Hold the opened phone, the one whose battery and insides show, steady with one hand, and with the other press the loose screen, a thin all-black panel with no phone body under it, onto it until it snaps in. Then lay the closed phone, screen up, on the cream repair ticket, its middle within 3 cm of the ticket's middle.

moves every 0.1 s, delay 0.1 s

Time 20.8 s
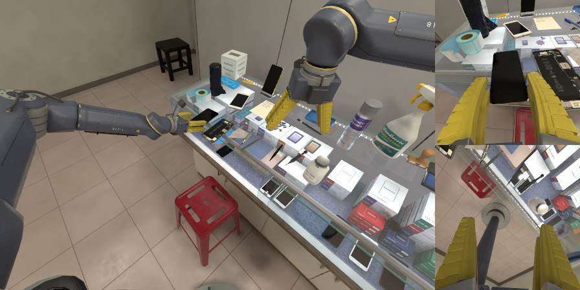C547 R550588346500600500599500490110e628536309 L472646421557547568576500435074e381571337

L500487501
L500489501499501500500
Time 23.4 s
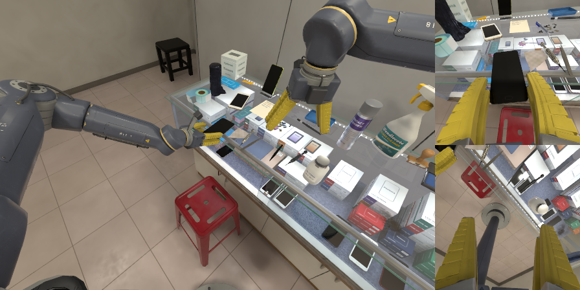C547 R549589347499600500599501490107e627537310 L490644399558547566575500434074e387567341

R478511529500500503460
R472515536501500503460 L500500500501500499500
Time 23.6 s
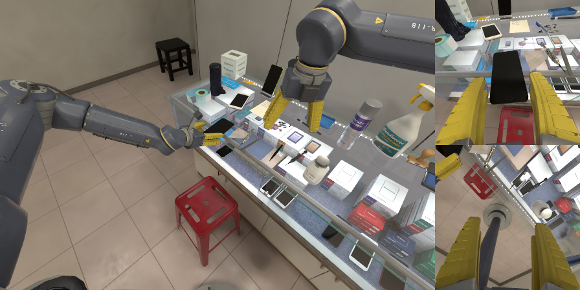C547 R546590351498600500599502490090e625537312 L490644399558547566575500434085e387567341

R469516540501500503460 L501501501502500498500
R468517541501500504460 L501503501503499497500
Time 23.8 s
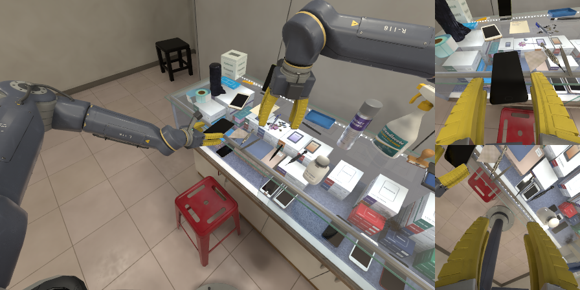C547 R540594359496600500599504490065e619540317 L490644399559546566575500434085e386568341

R467517542502500505460 L501503502504499497500
R467516542502500504460 L501504501504499497500
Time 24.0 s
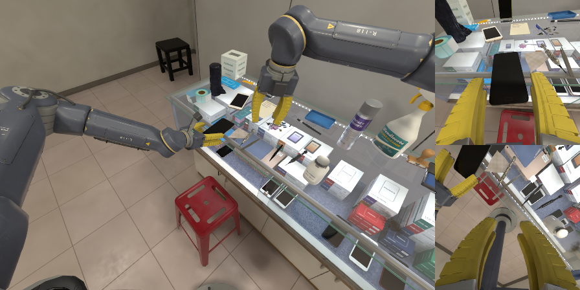C547 R533597368493600500599507490038e612542322 L491644400559543568575500434085e386571340

R467516542502500504469e462518520 L500502502504499497500
R467517542502500504500 L500502501503500497475
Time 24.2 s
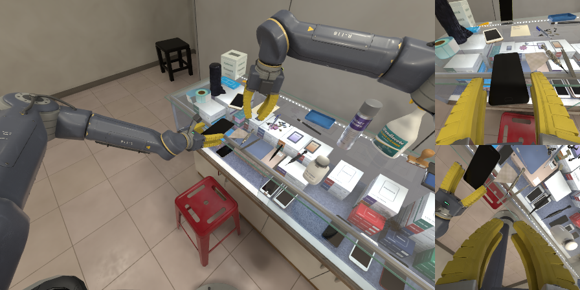C547 R524601379489599501599511490004e601547328 L491645400560539570576500435085e385576338

R468517542502500504500
R467516542502500504500
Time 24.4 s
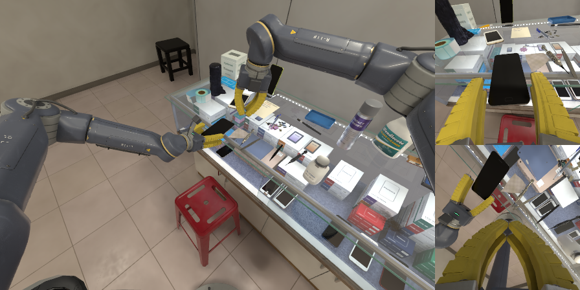C547 R519604385487599501599513490000e596549330 L491645400560538570576500435085e385577338

R467517541502500505500
R468520540501500504500
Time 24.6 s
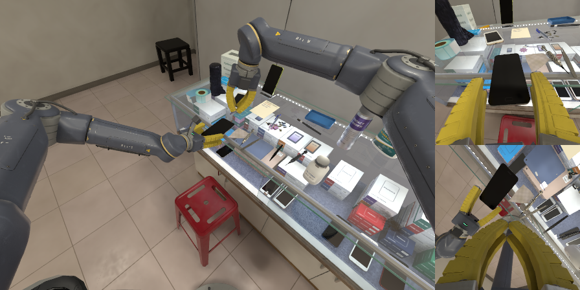C547 R512608394484599501598516490000e587552333 L491645400561537570576500435083e384578338

R471528535501500503500
R474537528502501503500
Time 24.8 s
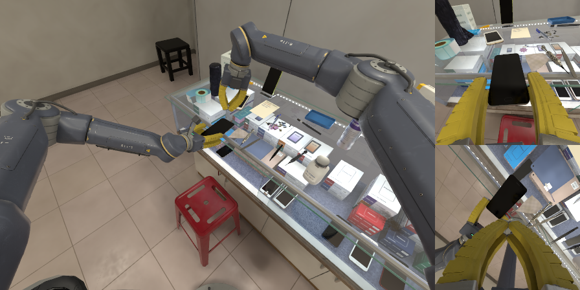C547 R506612402482598501598518490000e576555336 L491645400561538570576500435075e384578338

R481546517
R486550508
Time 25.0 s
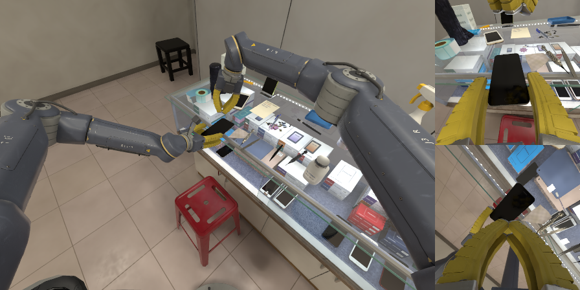C547 R501621407480598502597521490000e566559337 L491645400561538570576500435075e384578338

R491547503
R494541502
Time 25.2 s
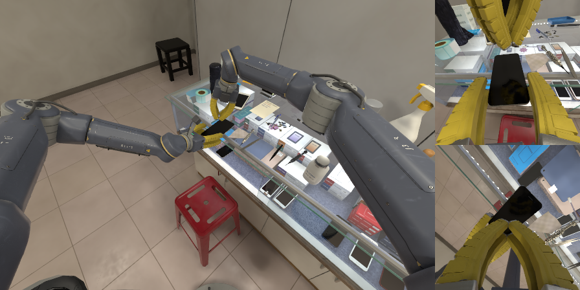C547 R498631408479598502597521490000e561566337 L491645400561538570576500435075e385578338

R496531501
R498524500
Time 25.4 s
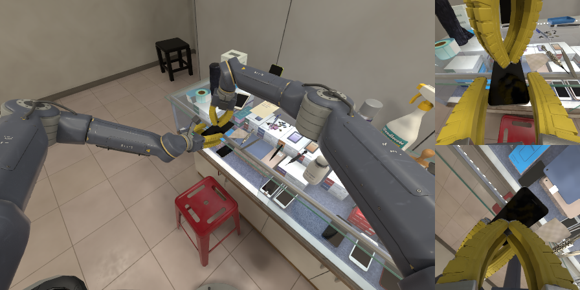C547 R497639409479598502597521490000e558571337 L491645400561538570576500435075e384578338

R500516500e497513498
R500511500
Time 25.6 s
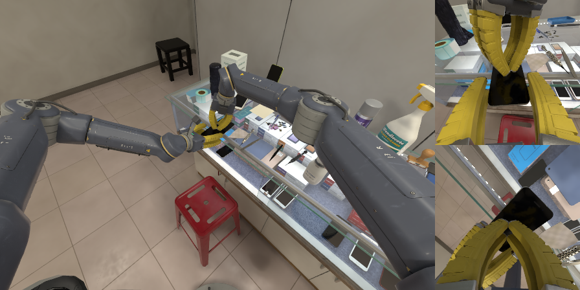C547 R497644409479598502597521490000e556574336 L491645400561538570576500435075e384578338

R499508500
R500508500
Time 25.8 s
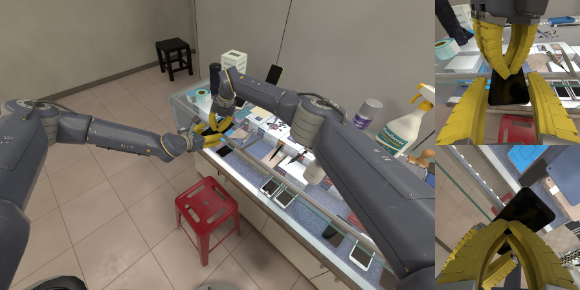C547 R497645409479598503597521490000e556576336 L491645400561538570576500435075e384578338

R500511500
R500513500
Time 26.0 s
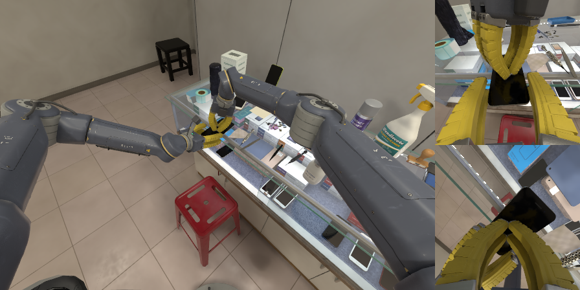C547 R497646409480598503597521490000e556577336 L491645400561538570576500435075e385578338

R501514500
R501515500
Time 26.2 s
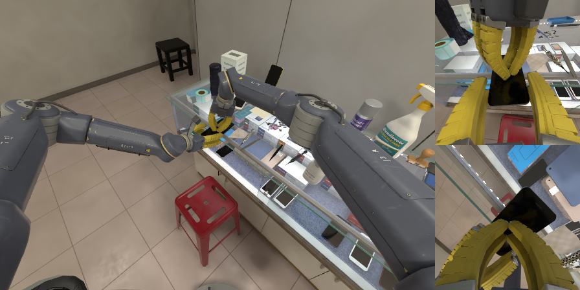C547 R497646409480598503597520490000e555577336 L491645401561537570576500434075e384578338

hold
hold
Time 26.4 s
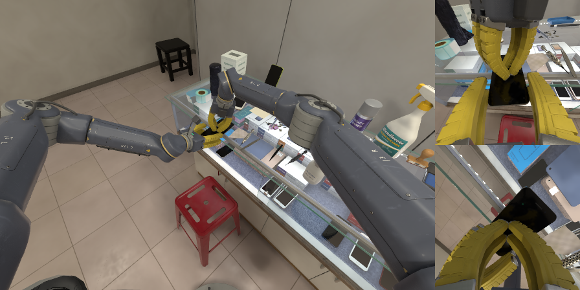C547 R497646409480598503597520490000e555577336 L491645401561537570576500435075e385578338

hold
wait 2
R501511500
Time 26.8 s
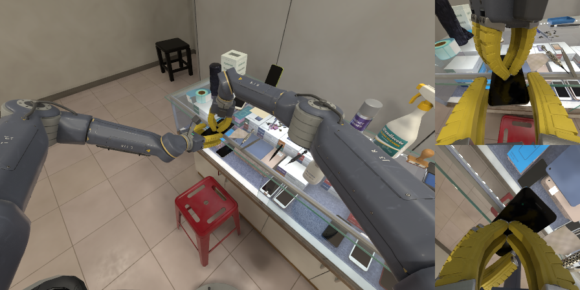C547 R497646409480598503597520490000e555577336 L491645401561537570576500435075e385578338

R501508500
R501504500
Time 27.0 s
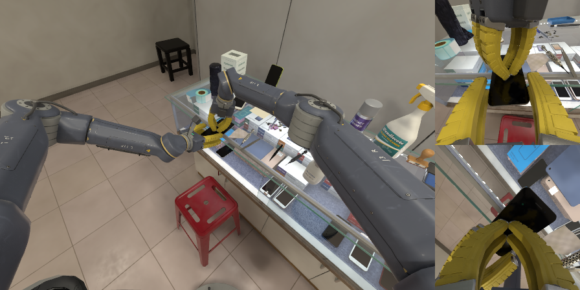C547 R497646409480598503597520490000e555577336 L491645401561537570576500435075e385578338

R501500500
R500496500
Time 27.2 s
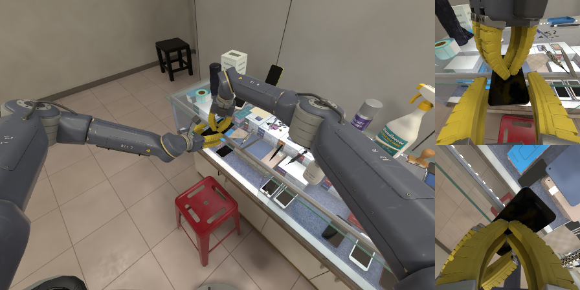C547 R497646409480598503597520490000e555576336 L491645400561537570576500435075e385578338

R500490500
R501478500
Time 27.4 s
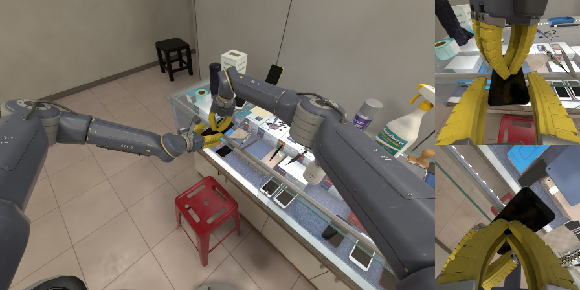C547 R497645409480598503597520490000e555576336 L491645400561537570576500435075e384578338

R504467500
R506457499
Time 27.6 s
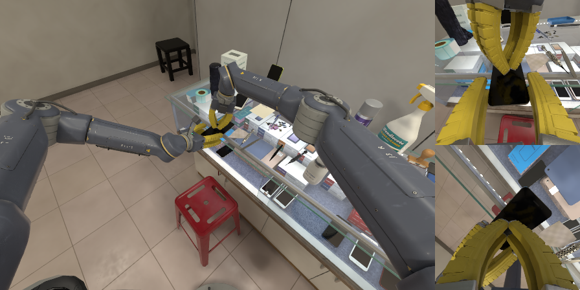C547 R497640409480598503597521490000e557574336 L491645400561537570576500435075e384578338

R508452498
R512451494
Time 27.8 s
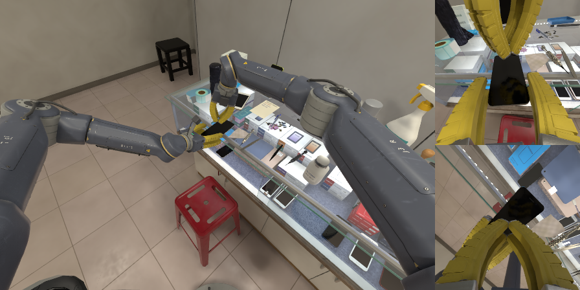C547 R498630409480598503597521490000e560568337 L491645400561537570576500435075e384578338

R516453488e529474499
R522461478499500498500e538479496
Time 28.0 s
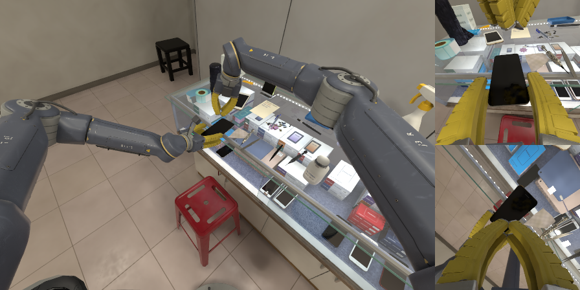C547 R501620407480598503597521490000e565562337 L491645400561537570576500435075e385578338

R526470470499499497500 L500498500
R529478464499499496500 L501490500
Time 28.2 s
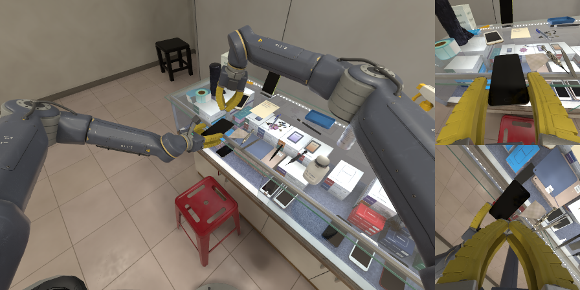C547 R506612402481598503598519490000e573557336 L491645400561537570576500435075e384578338

R531483462499500496500 L504480502
R531485460498500496500 L515477510
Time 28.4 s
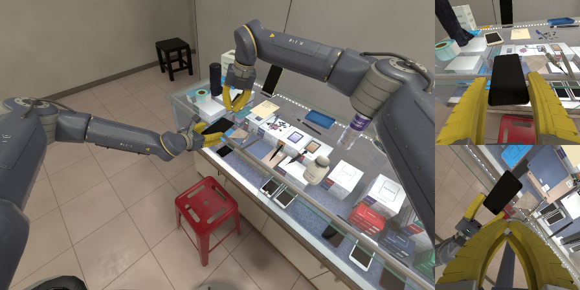C547 R512607394484599504598516490000e583553334 L491643400561538570576500435075e384577338

R532485460498500496500 L527480519499501501500
R532486460498500496500 L537486526499502502500
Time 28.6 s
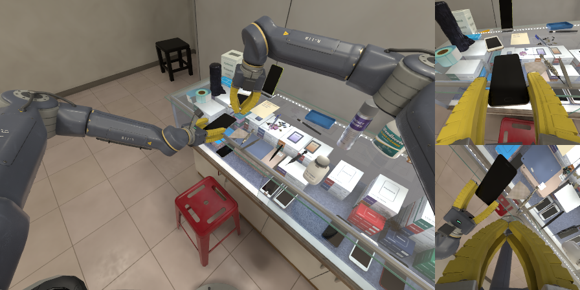C547 R519604386487599503599513490000e592550332 L495638403561538570576500434075e386573340

R531486460498500496500 L540491528499503502500e544484521
R530485461498500496500 L541495529499502501500e546488519
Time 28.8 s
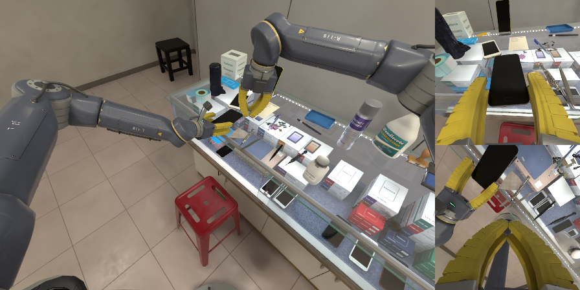C547 R525601377490599503599511490000e601547328 L503636409561540568574500433075e394569344

R529485463498500497500 L540495529499502501500
R524489469498500497500e525493485 L537496526499502501500
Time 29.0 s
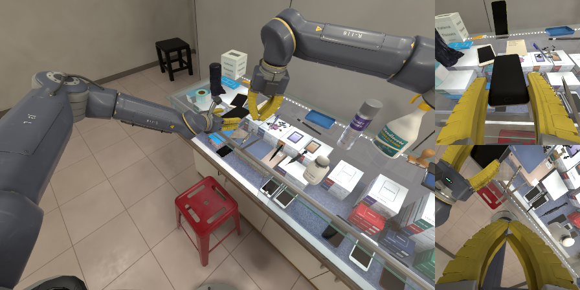C547 R532598369492600502599508490000e608544324 L512635415562541567573500432075e403566348

R517492478 L532496522499501501500
R508497489 L525497518499501501500
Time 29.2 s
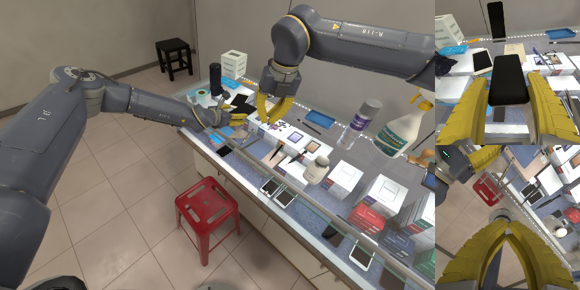C547 R536595363494600502599506490000e614542321 L519634420563542565572500430075e413565351

R503499496 L519497513
L510499507
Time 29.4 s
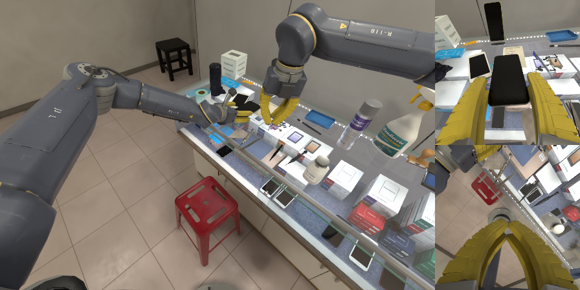C547 R538595361494600501599506490000e616542319 L524633424563543564571500430075e420563352

hold
hold
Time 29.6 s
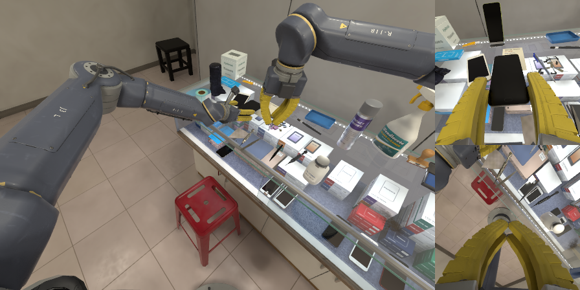C547 R538595361494600501599506490000e616542319 L526633425563543564571500430075e423563353

hold
L507500505500501500500
L515501511
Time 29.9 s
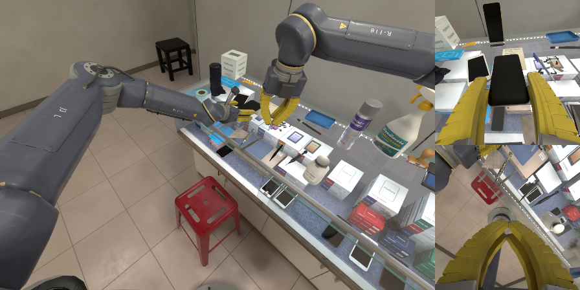C547 R538595361494600501599506490000e616542319 L526633425563543564571500430075e423563353

L524502518499501501500
L530502522499502501500
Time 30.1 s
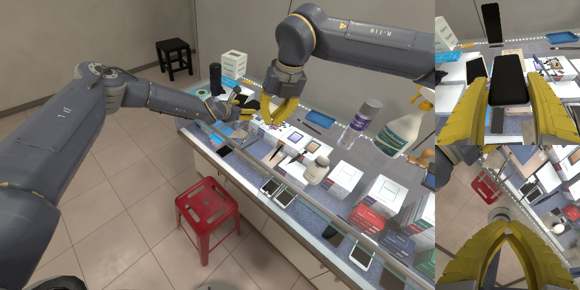C547 R538595361494600501599506490000e616542319 L529633427564543564571500429075e427564353

L534501525499502501500
L534502525499502501500
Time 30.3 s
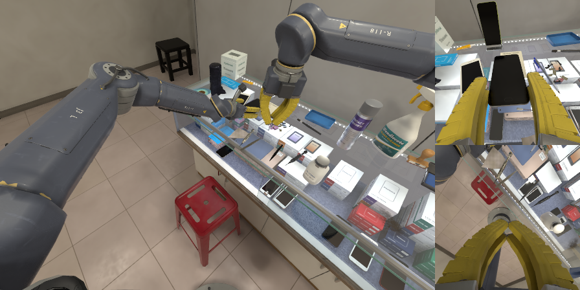C547 R538595361494600501599506490000e616542319 L535634432564545562569500428075e435564354

L530506522499501501500
L525510517
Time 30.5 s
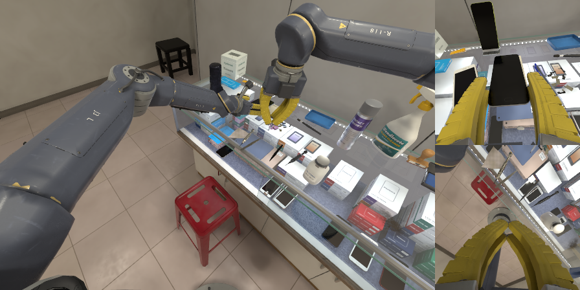C547 R538595361494600501599506490000e616542319 L543635437565546560568500427075e446566353

L517514512500500501500
L509515507
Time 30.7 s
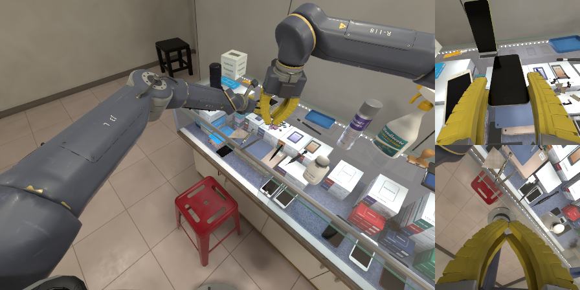C547 R538595361494600501599506490000e616542319 L548637441565547560568499426075e455569352

L503513503
L500509501
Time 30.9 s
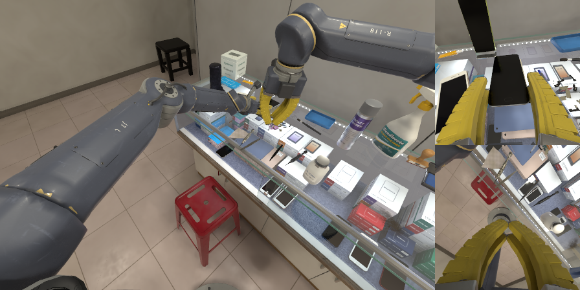C547 R538595361494600501599506490000e616542319 L551640443565548559567500426075e460573351

L500507500
L499507499500500500510
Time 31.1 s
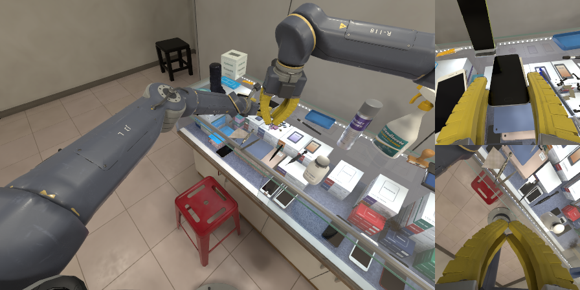C547 R538595361494600501599506490000e616542319 L551642443565547560568500426075e461577350

L500505499
hold
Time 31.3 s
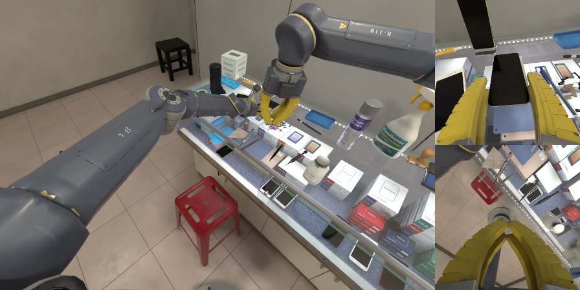C547 R538595361494600501599506490000e616542319 L551643443565547560567500426075e461578350

L500500500
hold
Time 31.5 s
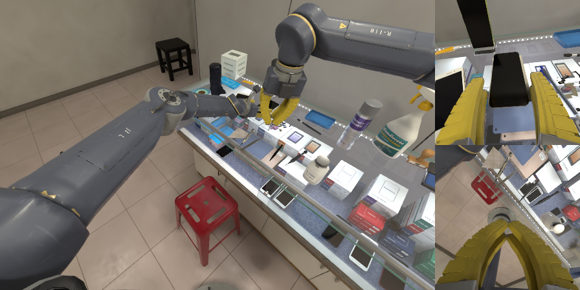C547 R538595361494600501599506490000e616542319 L551644443565547560568500426087e461578350

hold
hold
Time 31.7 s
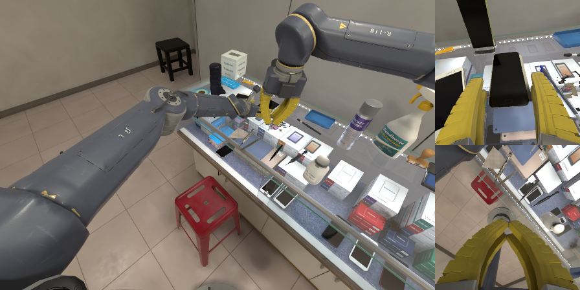C547 R538595361494600501599506490000e616542319 L551644443565547560568500426087e461578350

hold
hold
hold
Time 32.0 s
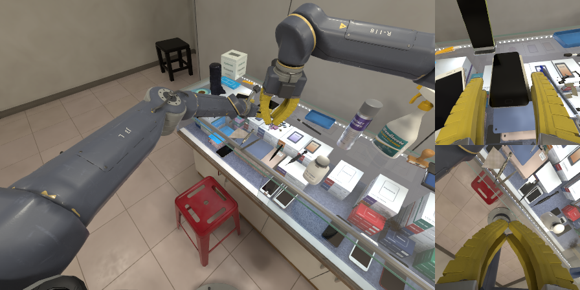C547 R538595361494600501599506490000e616542319 L551644443565547560568500426087e461578350

hold
hold
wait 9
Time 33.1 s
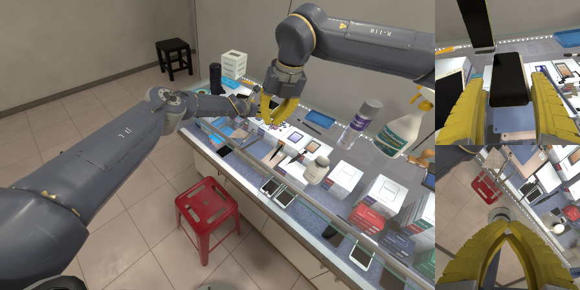C547 R538595361494600501599506490000e616542319 L551644443565547560568500426087e461578350

R500500500500500500540 L498490498
R500500500500500500540 L495479495
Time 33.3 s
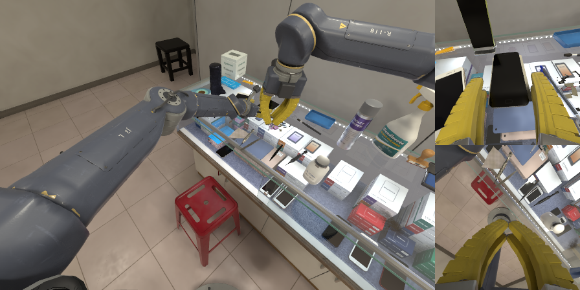C547 R538595361494600501599506490000e616542319 L551644443565547560568500426087e460576350

R500500500500500500540 L488468489
R500500500500500500540 L482464483
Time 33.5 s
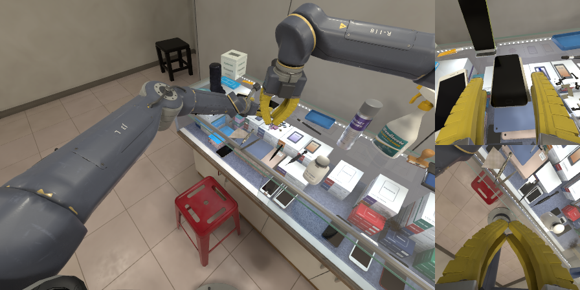C547 R538595361494600501599506490000e616542319 L550639442565547560568500426087e458573351

R500500500500500499540 L479464482
R500500500500500499540 L480468482
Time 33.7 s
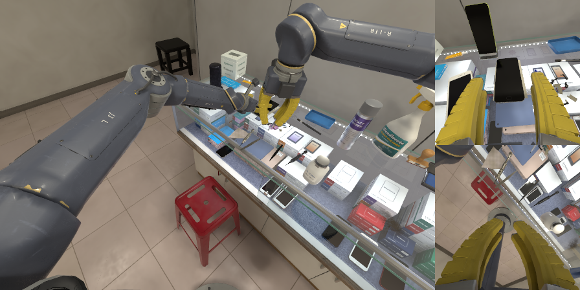C547 R538595361494600501599506490025e616542319 L546632439565547560568500427087e451563353

R500500500500500500540 L484475485
R500500500500500500540 L488482489
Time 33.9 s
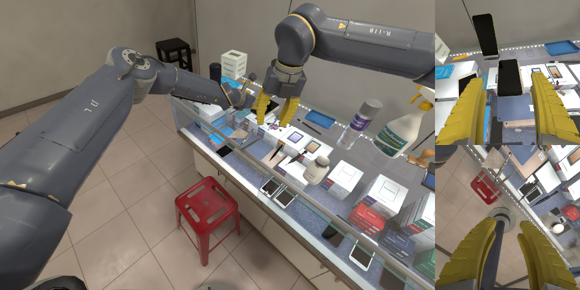C547 R538595361495600501599505490052e616541319 L542625435565547560568501427087e444554354

R500500500500500500540 L494490494
R500500500500500500530
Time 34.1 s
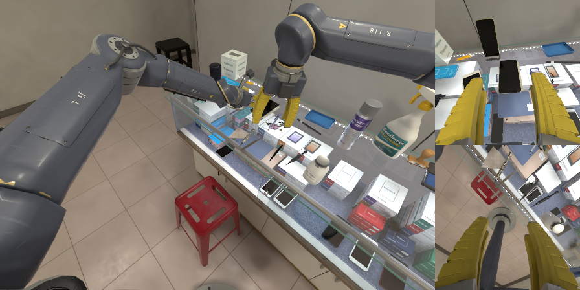C547 R538595361495600501599505490086e616541319 L539620432565547560568500426087e439548354

hold
hold
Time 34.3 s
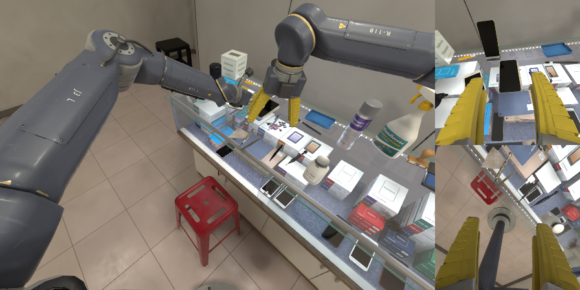C547 R538595361495600501599505490106e616542319 L538620432565547560568500426087e439548354

hold
hold
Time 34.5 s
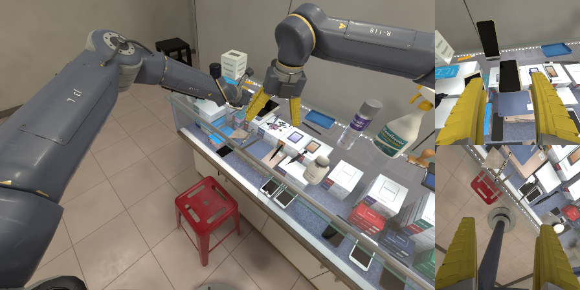C547 R538595361495600501599505490110e616542319 L538620432565547560568500426087e439548354

hold
hold
